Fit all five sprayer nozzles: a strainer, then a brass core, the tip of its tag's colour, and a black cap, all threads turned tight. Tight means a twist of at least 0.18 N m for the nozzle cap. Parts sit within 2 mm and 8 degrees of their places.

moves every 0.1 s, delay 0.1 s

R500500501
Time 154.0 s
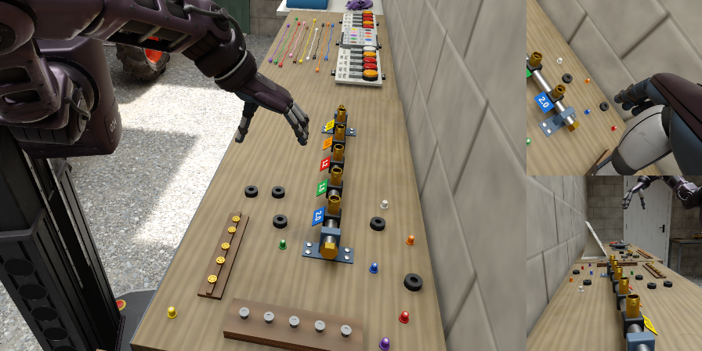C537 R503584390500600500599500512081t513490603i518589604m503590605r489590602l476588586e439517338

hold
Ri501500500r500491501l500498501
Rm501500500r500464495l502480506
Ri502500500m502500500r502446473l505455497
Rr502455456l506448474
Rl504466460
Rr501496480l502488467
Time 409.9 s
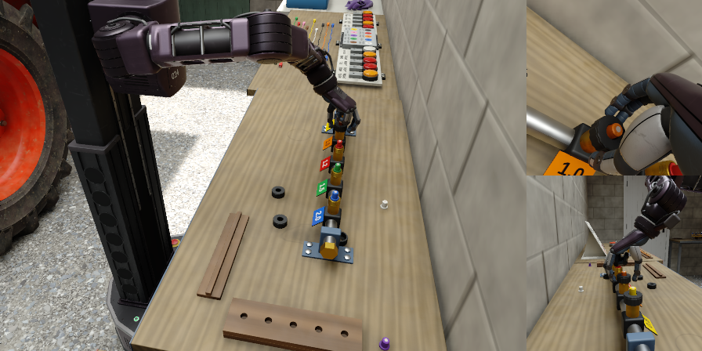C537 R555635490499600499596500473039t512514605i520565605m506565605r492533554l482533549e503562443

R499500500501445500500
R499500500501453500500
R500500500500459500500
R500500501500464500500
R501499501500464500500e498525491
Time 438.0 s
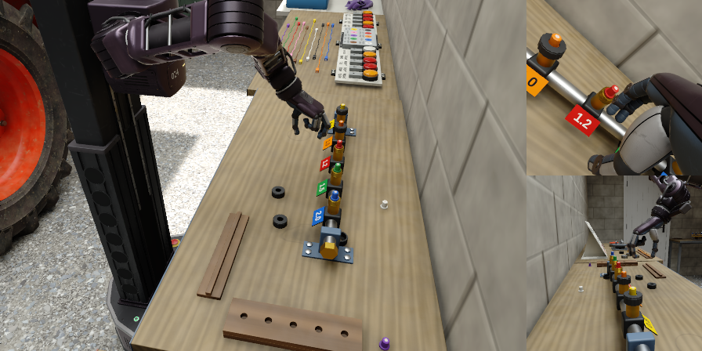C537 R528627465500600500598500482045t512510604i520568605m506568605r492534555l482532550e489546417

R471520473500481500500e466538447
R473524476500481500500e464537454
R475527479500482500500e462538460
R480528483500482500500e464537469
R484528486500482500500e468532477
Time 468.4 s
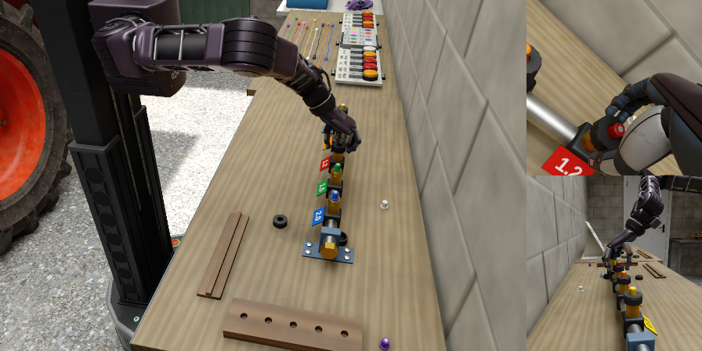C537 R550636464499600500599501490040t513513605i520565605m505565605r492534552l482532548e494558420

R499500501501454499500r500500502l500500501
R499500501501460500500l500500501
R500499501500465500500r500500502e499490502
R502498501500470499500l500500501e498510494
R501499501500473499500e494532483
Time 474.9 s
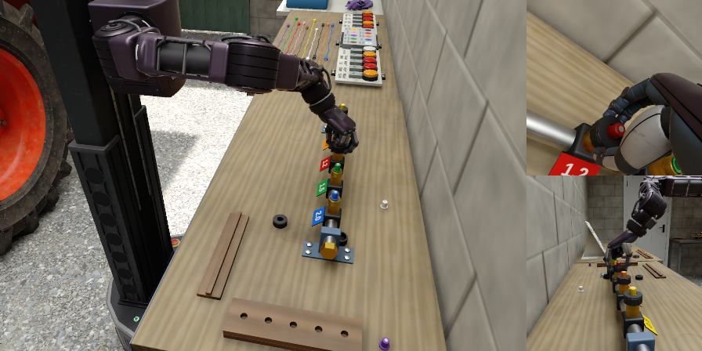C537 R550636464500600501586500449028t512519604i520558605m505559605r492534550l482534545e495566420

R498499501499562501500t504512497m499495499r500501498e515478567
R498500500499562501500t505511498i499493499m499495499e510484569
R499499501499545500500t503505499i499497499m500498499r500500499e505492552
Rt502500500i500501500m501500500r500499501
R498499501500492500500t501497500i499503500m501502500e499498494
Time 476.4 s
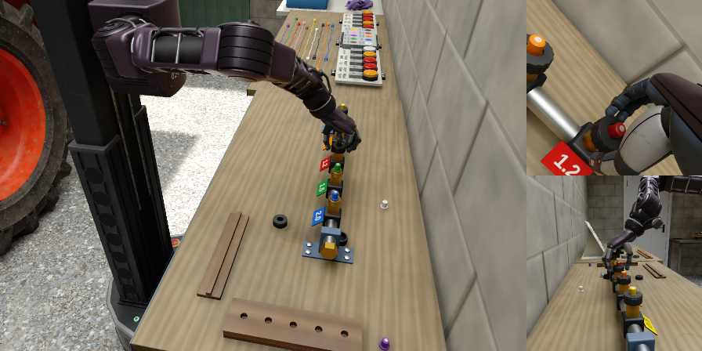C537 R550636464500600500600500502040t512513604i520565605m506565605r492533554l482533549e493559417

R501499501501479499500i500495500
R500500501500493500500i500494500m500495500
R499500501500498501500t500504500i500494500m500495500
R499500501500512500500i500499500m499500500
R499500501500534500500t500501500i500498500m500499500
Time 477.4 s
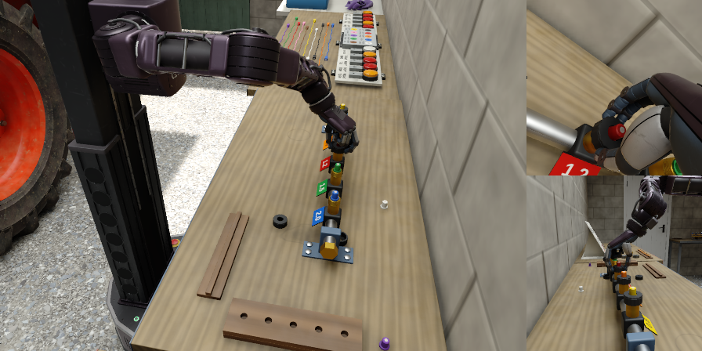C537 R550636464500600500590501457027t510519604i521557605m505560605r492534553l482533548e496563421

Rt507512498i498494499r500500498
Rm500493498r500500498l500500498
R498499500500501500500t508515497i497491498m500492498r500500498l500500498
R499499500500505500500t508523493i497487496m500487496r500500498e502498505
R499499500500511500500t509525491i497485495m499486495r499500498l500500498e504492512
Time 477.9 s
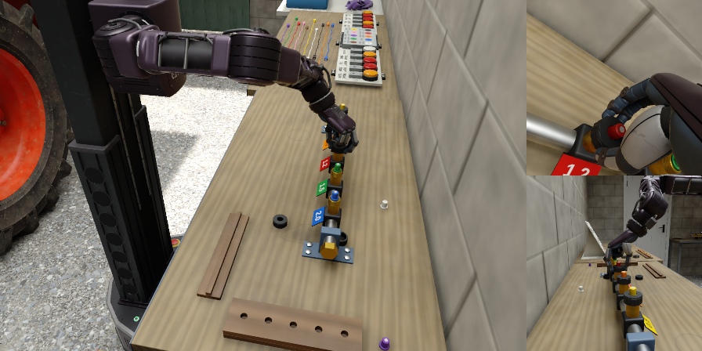C537 R550636464500600500589500454027t510520604i521558606m505560605r492534550l482533546e496564422

R499499500499517500500t509526491r499501498e507488521
R499499500499521500500e507486524
R499499500500523500500t510525491l500501499
R498499500500523500500t511526491r500501499e506494523
R498499500500523500500e505493523
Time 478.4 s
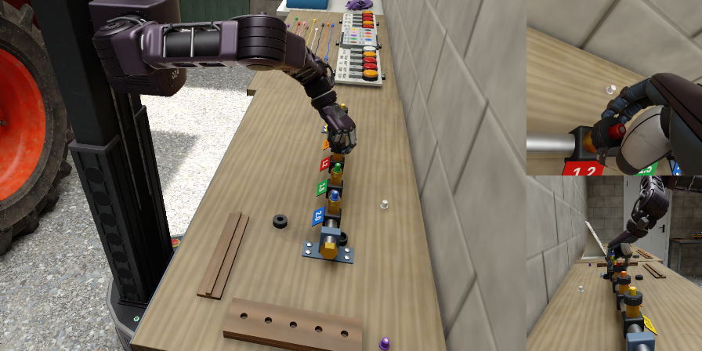C537 R550636464500600500571500429025t509520604i522557605m505559605r491535548l482534544e499559431

R498499500499520500500e505493524
R498499500499513500500
Rt514526491r500501499l500501499
hold
Rt516526490i495485495
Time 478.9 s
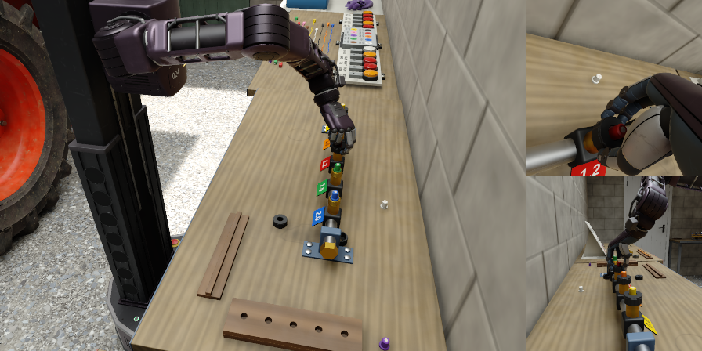C537 R550636464500600500554500416025t507520604i522556605m505559605r492536547l482535543e501557439

hold
R498499500500505500500t517526490e500498504
R498499500500510500500e501496511
R498499501500514500500
R498500501500516500500e502499515
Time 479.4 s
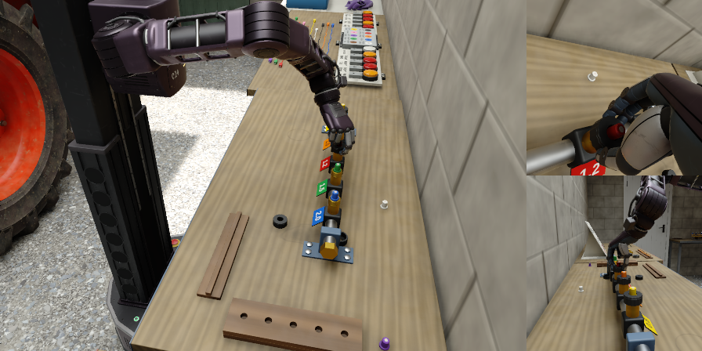C537 R550636464500600500547500412026t509520604i520557605m505558605r492536546l481535543e501556441

R499500501500513500500
hold
hold
Rt514526491i497485495m500489496
R499499501t509513497i498493498m500495498
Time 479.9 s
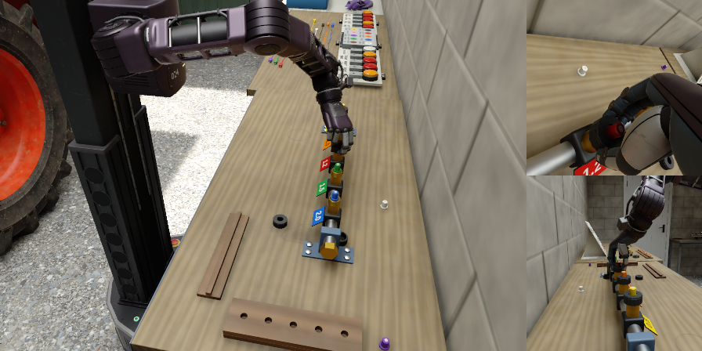C537 R550636464500600500536500407025t509520604i520557605m504558605r492536546l481535543e502556445

Rt500499500i500501500m500501500
Rt500497500i500502500m500502500
Rt501496500i500504500m500504500
Rt503491500i500509500m500509500r500499502l500499502
R499499501500501500500t504493500r500499503l500499503
Rt503496500i500504500m501504500r500498506l501498505
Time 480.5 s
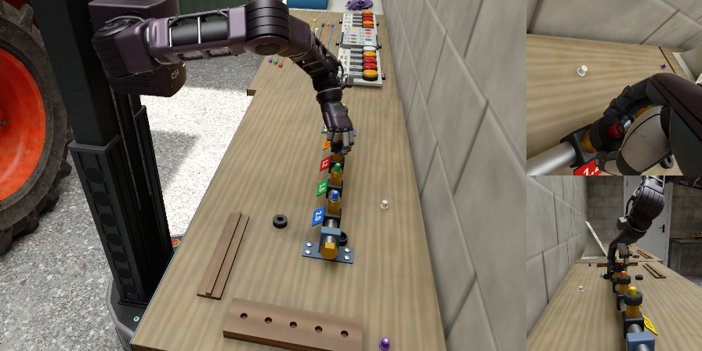C537 R550636464500600500535500406035t509515604i520563606m504563605r492536547l481535543e502556445

Rr500500504l500499503
Rt501501501r500500503l500500503
R499499501t501500501i500501500m500501500r500500502l500500501
R499492501500497500500l501500501
R499483501500493500500r500500502l501500501
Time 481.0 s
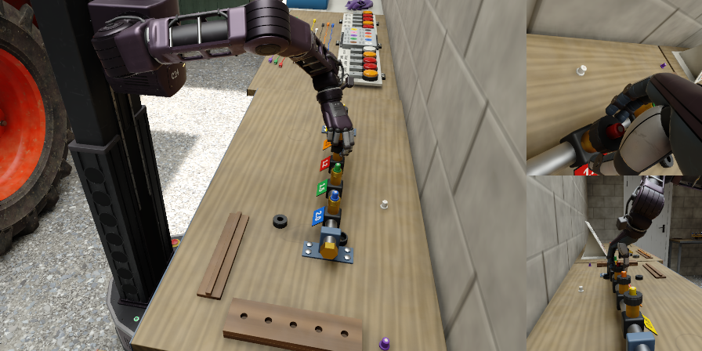C537 R550636464500600500534500406044t512511605i520567606m505567605r492534553l481534548e502556445

R496477497500489500500e493477490
R491478491500486500500r500500502l500500501
R482481481500484500500
R474483472500482500500
R468486465500482500500
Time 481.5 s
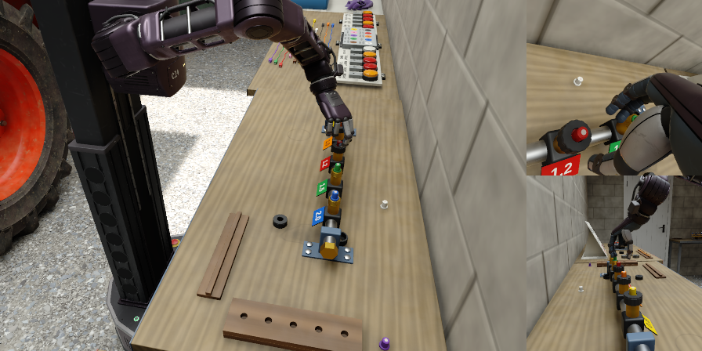C537 R545626459500600500554500416045t512511605i520568606m505568605r492534555l482533549e498546437

R464490461500483500500l500499501
R463496461500483500500e467486451
R463501461500483501500e463498446
R464508462500483501500e461514443
R465515463500483501500e456531438
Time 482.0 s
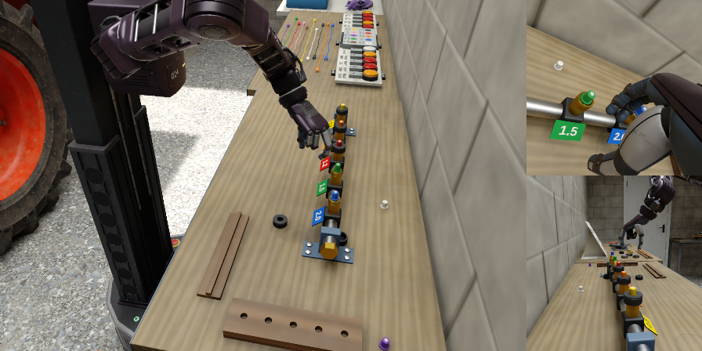C537 R528624440500600500577500436045t512511605i520568606m505568605r492534555l482532550e482538412

R468524466500483500500e454544443
R472532470500483500500e452552450
R477538476499483500500e455553461
R483540482499483500500e463545474
R488537488500484500500e471536484
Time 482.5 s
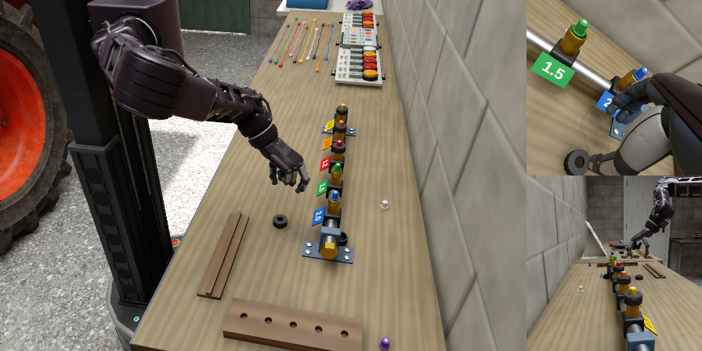C537 R513638425500600500592500462045t512511605i520568606m505568605r492534555l482532550e459559386

R493529494500487500500e480526490
R496518497500492500500e488516495
Re494508497
R500501501500499499500
hold
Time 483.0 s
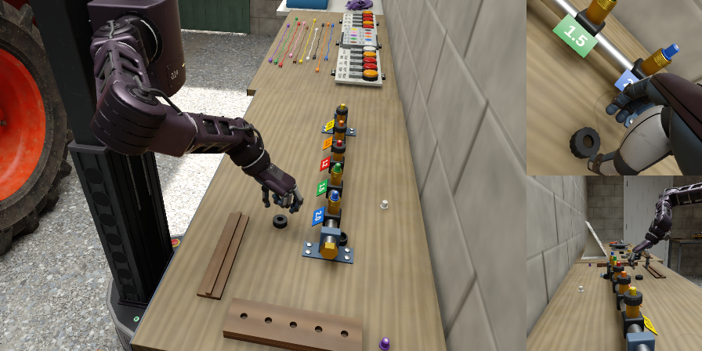C537 R511649422500600500597500477045t512511605i520568606m505568605r492534555l482532550e450571382

R500500501500500500500
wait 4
R500499501
hold
hold
R500501501t500501500i499499500m500499500
R500508501t500504500i499498500m500498500
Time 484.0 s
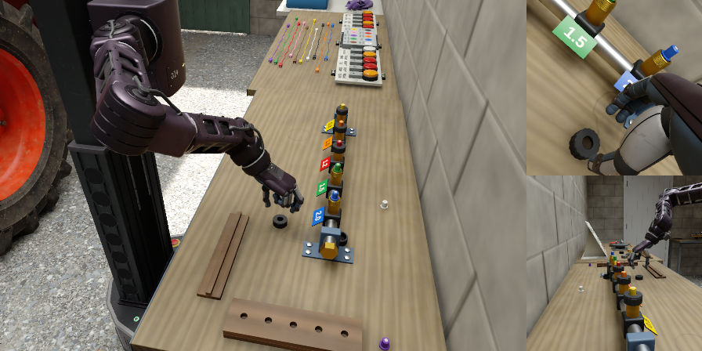C537 R511648422500600500597500477045t512511605i520568606m505568605r492534555l482532550e450571382

R500517501t501508499i499496499m500496499r500500498l501501498e501514501
R500522501t500503500i500498500m500498500r500499500l501500500e502519502
R500522501t500498500i501500500m501500500e499521501
R500517501t500496500m500501500r500500501l500500501e501515502
R500511501i500501500m500501500e501508501
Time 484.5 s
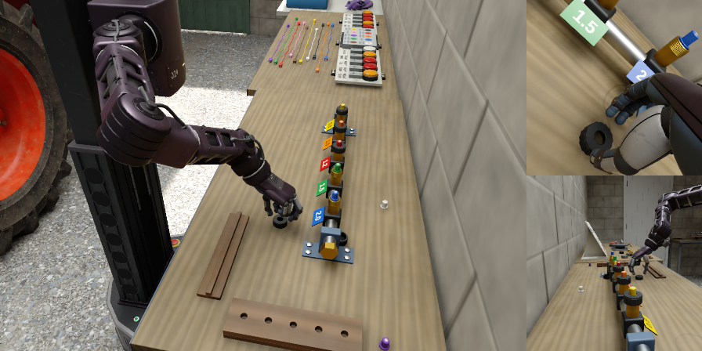C537 R511656422500600500597500477038t513515605i520565605m505565605r492533555l483533550e451577382

R500506501
R500503501
hold
R499500501
Rt500505500i500495500m500495500
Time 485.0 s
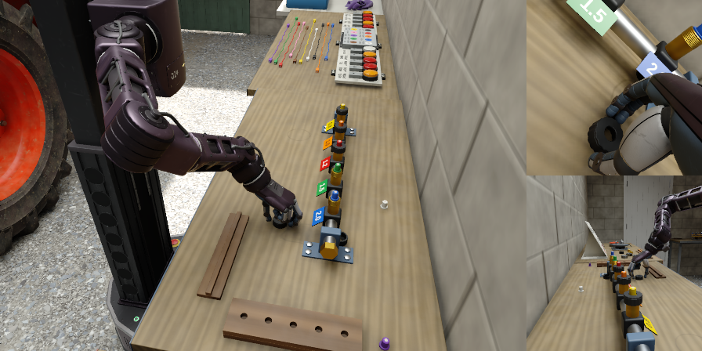C537 R511660422500600500597500477041t513512604i520566605m505566605r492534556l482533550e452580383

hold
Rt500505500i500495500
Rt500504500i500495500m500496500
Rt500504500i500495500m500496500
Rt500501500i500499500m500496500
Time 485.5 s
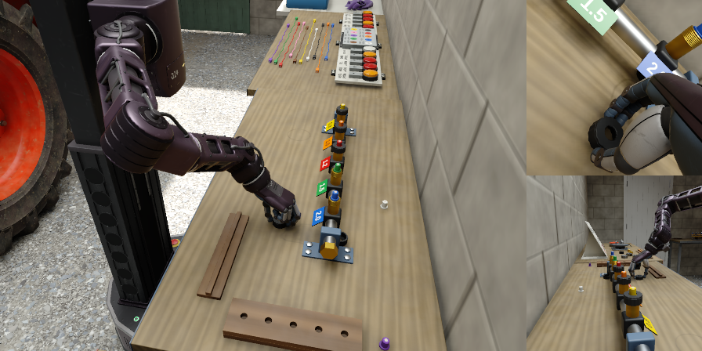C537 R511660422500600500597500477031t513517605i520560606m505560605r492534556l482533550e452580382

Rt500499500m500498500
Rt500505499i500497499
Rt501511498i499494499m500497499r500500497l500500498
Rt500508498i500496499m500499499
Rm500498499
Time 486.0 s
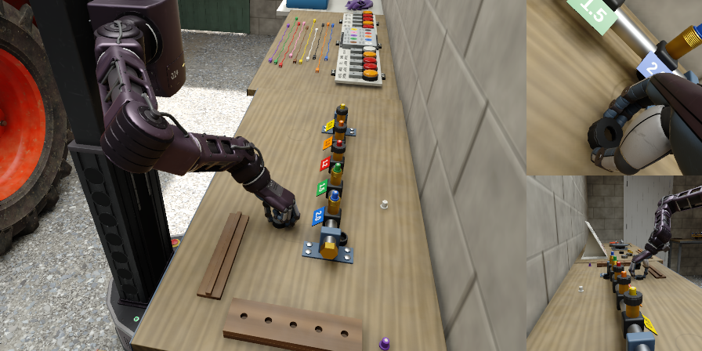C537 R511660422500600500597500477029t513518604i520559605m505559605r492534554l482533549e452580382

Ri500496499r500500498l501500498
Rt501507499m500497499r500500498
Rr500500498l501500498
Ri499495499r500500498l500500498
hold
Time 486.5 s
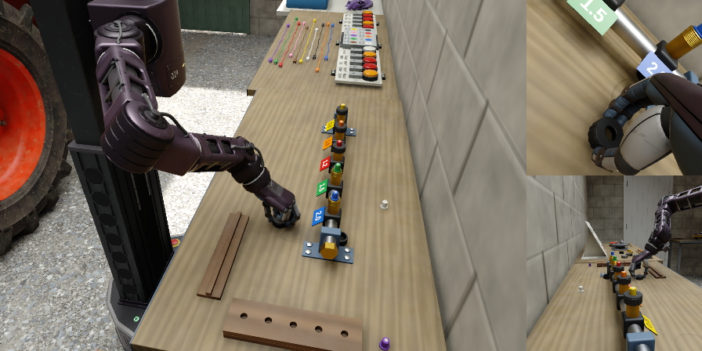C537 R511660422500600500597500477029t512518604i520559605m505559605r492534551l483533546e452580382

R500494501500498500500t501508499r500501498
R501485501500493500500l500501499e487496495
R503472502500488500500m500497499
R506462504500483500500r499501499l500501499
R512455508500480500500l500501499
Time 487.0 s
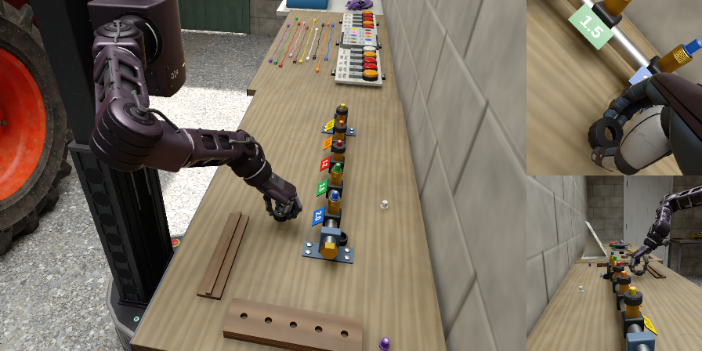C537 R512652422500600500599500488028t513518604i520559605m505559605r492535549l482534545e448578381

R518453511500479500500t501509498r500501499
R525454514500480500500r500501499l500501499
R531458517500480500500i499494499m500496499e519472507
R535463519500479500500
R538468521500479500500
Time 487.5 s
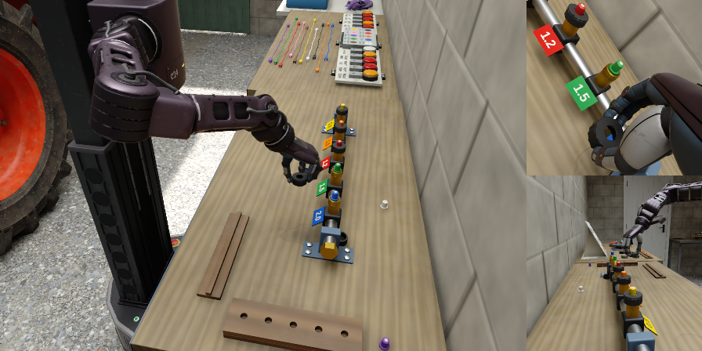C537 R523631428500600500597500523028t513518604i520559605m505559605r492536548l482535543e450566382

R539473521500480500500
R538480521500480500500
R534487519500481500500
R526496516500484500500
R515500510500489499500
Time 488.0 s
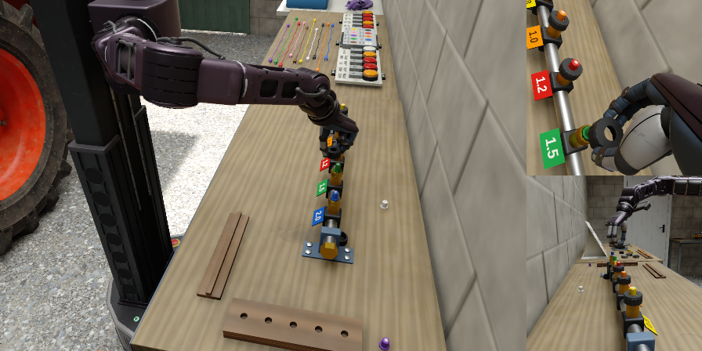C537 R542620437499600500584501554028t513518604i520559605m505559605r492536548l482535543e467558390

R506501505
hold
hold
hold
hold
hold
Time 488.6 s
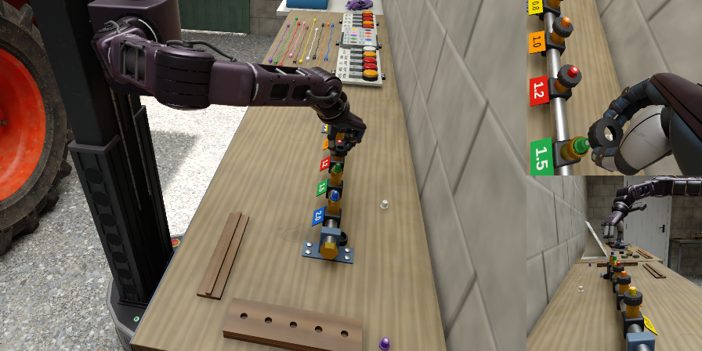C537 R545621438500600500580500560028t513518604i520559605m505559605r492536548l482535543e471560393

R498500500
hold
hold
hold
R500506502
R500514503t502509499r500500499
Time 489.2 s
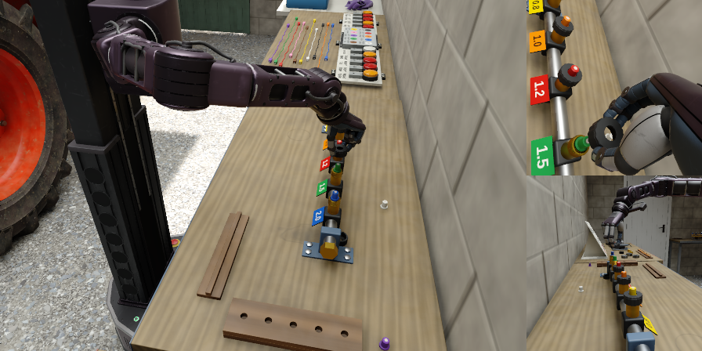C537 R544621438500600500580500560028t513518604i520559605m505559605r492536548l482535543e470560392

R499518503e503506501
R499519502e504505502
R499518501500500500500
R499518501
R499514501
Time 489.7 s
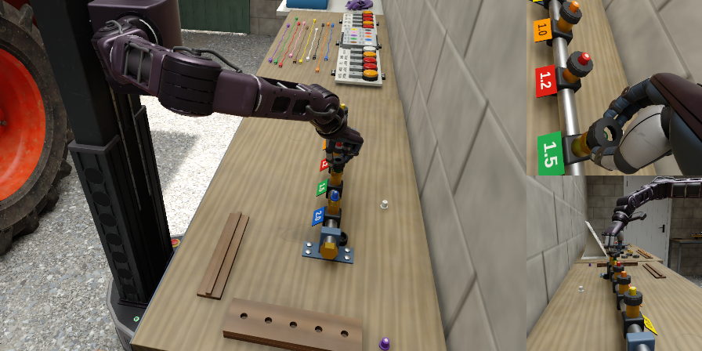C537 R544630438500600500580500560028t514518605i520559605m505558605r492536547l482535543e472562393

R499509501
R499506501
R499504501
hold
hold
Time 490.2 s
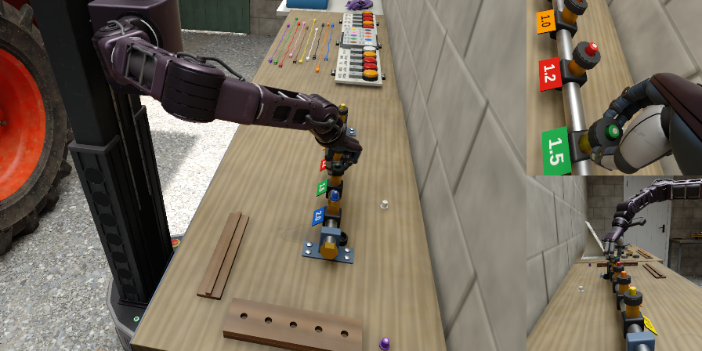C537 R545634438500600500580500560028t513518605i520559605m505559605r492536547l482535543e473565394

hold
R499500501500513500500t501512498i499493499e499494500
R498500502500526501500t501512497m500495498e500498500
R498500502500534500500
R499501501499542500500i499492498
R499500501499550500500
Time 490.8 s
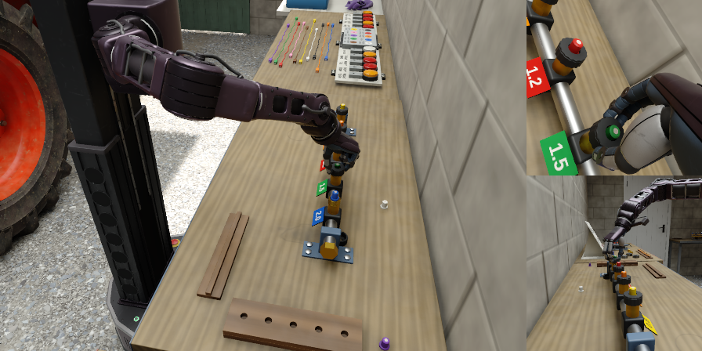C537 R544634439499600500594501535028t512519604i520559606m505560605r492536547l482535543e473565393

R500500501500555499500
R500500502500556499500e526504524
R499500502500557500500e534487536
R499500502499556501500e536472545
R499500502499556501500e535468553
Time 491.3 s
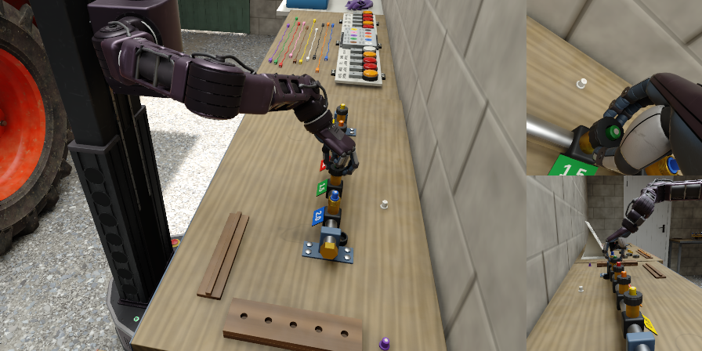C537 R545634438500600501586501449028t512519604i520559605m506559604r492536547l482535543e483566402

R498500501499557501500e531471557
R499499501499557501500e526478558
R499499501499555501500t503510498i499494498m499496499e521484557
R499499502499537500500t501504500i500497500m500498500e512491539
R499499502499514500500t499500500i500501500m500501500
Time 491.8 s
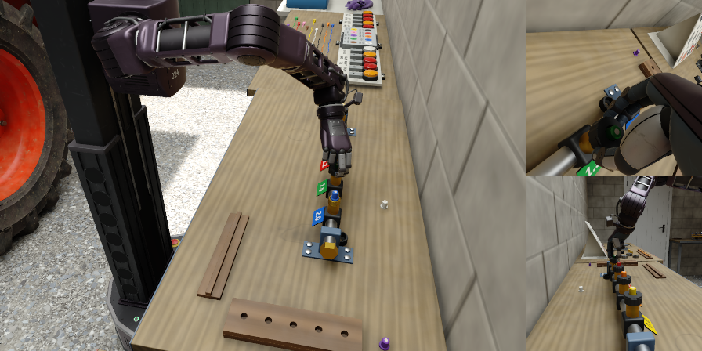C537 R545634438500600501508501400028t512519604i520559605m505559604r492536547l482535543e497554428

R499500501500483500500t499497500i500503500m501503500
R499500501500459500500t500495500i500504500m500504500e490483484
R498500501500445500500m500504500e484486468
R498500502500442501500i500503500m500502500r500500501l500500501e478502450
R499501502501441500500i500502500m500501500r500500503l500499503e472521437
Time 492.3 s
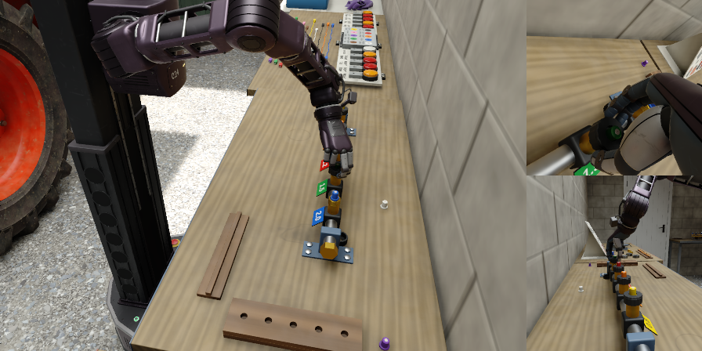C537 R545635438500600500538500407036t512514604i520563606m506563605r492536547l482535543e495548427

R500500500501441500500m500501500r500499503l501498504e466532435
R499500500501441499500r500498505l500499503e462534441
R499499499500443499500t501500500r500499503e465524456
R499499500500447499500r500501503l500500501e472516470
R500500500500451500500r500500502l500500501
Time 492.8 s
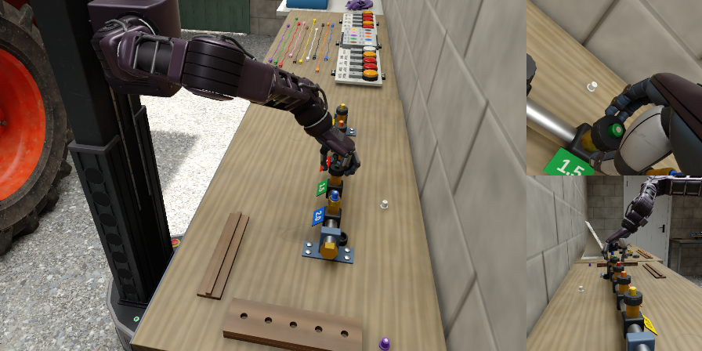C537 R544635439499600500598501482039t512513604i520565606m506565605r492534552l482534547e479560399

R500500501501459500500t500505500i500495500m500496500r500499503l501499503
R501499500501474499500
R501498501501489499500t500505500i500494500m500496501e497502497
R500499501500496500500t500504500i500494500m500496501
R499500500500501500500t500499500i500494500m500495500
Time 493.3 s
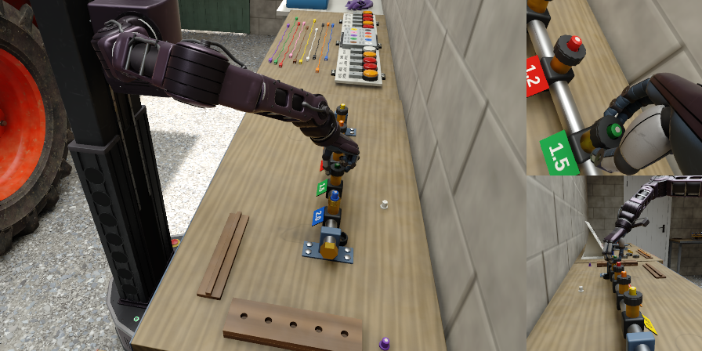C537 R544635438500600500592500539031t513517605i520560606m505561605r492534555l482533550e474560395

R499500501499515500500t500501500i500498500m500499500
R498500501500530500500t500506499i499497499m500498499
R499500500500539500500t501511498i499494498m499496498r500500498l500500498
R499500500500547500500t501513497i499493498m499493497e513509510
R500500500499555500500t501511498r500500497l501500498
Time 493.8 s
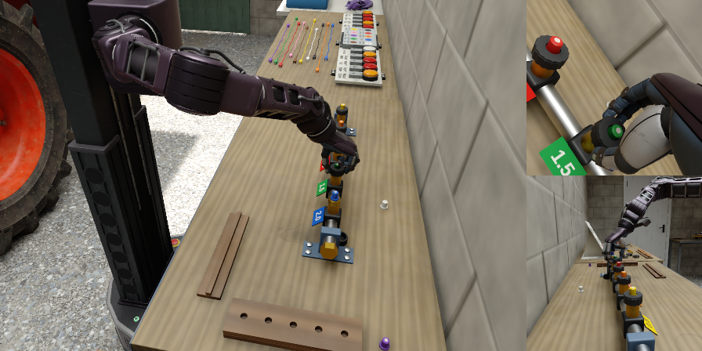C537 R544635439499600500600500508028t513519604i520559606m506560606r492534555l482533550e475564395

R500500501499560500500t500510498l501500498e530500530
R499500501499561500500r500500498e535483543
R498500500499561500500t500509498i499494499m500495499r500500498l500500498e537472555
R498500500499560500500t500507498i499495499m500496499r500500498l500500498e532471559
R498499500499560500500r500500498e526480558
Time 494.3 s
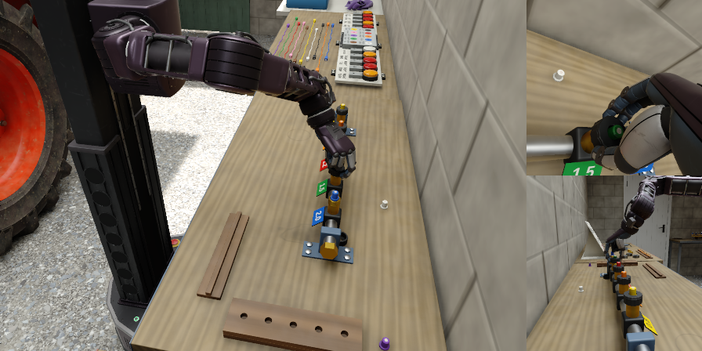C537 R545635439499600501561501421027t513519604i521558605m505559605r492533552l483533547e490560412

R498499500499557500500t499505499i499496499m500497499e521487556
R498499501500535500500t500502500i500499500m500499500r500500501
R498499501500508500500t500500501i500502500m500502500l500500501e503495513
R498499501500478500500t501497500i500504500m500503500
R499499501500456500500t500496500i500506500m500505500
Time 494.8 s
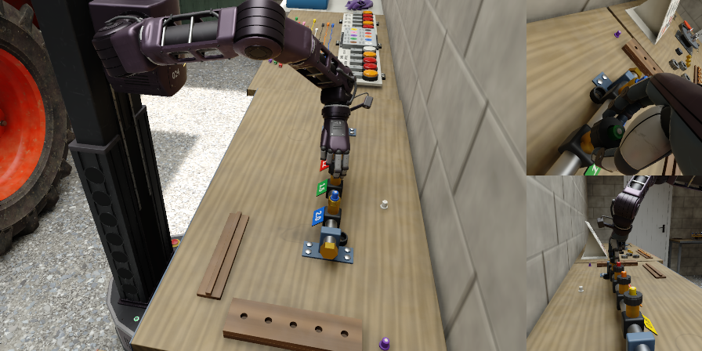C537 R545635438500600500495500400030t513517604i521559605m505560605r492533551l482533545e498553432

R498500501500444500500m500504500e483490464
R498500501501441501500i500504500r500500501l500500501e477506447
R499500502501441500500r500500502e471523437
R500499501501441499500i499501500l500500502e464533435
R500499501501441499500r500500502l500500502e462534444
